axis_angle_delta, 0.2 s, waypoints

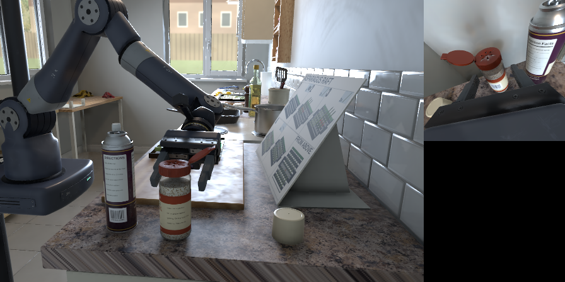R 547 -305 90, -10 -91 -40, -99 11 0, 74. Base. Camera 653 -812 285, -9 97 -23, 100 10 1

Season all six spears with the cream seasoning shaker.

position: -0.5 -4.3 -1.9; rotation: 0.83 -0.15 0.53 0.7
base: 0.0 0.0 0.0
